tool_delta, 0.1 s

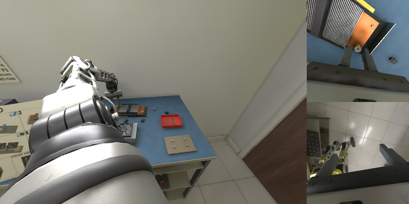R 394 218 -258, 0 100 0, 54 0 -84, 110. L -278 463 619, 0 100 0, -95 0 -31, 28. Base. Head 57 36. Camera 1360, 0 58 81, 100 0 0

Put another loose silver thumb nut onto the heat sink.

R500500500 L501496486500501497504 B500500500 E499500
